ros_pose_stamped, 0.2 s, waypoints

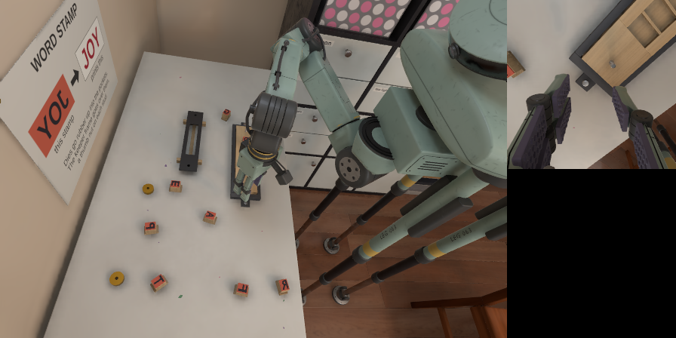R 525 66 76, 0 -2 -100, -72 -69 1, 44. Base. Camera 634 431 658, -16 -57 -80, -98 3 18
pose: {position: {x: 0.5253, y: 0.0657, z: 0.0762}, orientation: {x: 0.919, y: -0.393, z: 0.004, w: 0.007}}
gripper: {position: 0.0441}
base: {forward: 0.0000, left: 0.0000, turn_left: 0.000}

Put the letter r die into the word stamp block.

pose: {position: {x: 0.5152, y: 0.1244, z: 0.0762}, orientation: {x: 0.966, y: -0.257, z: 0.002, w: 0.001}}
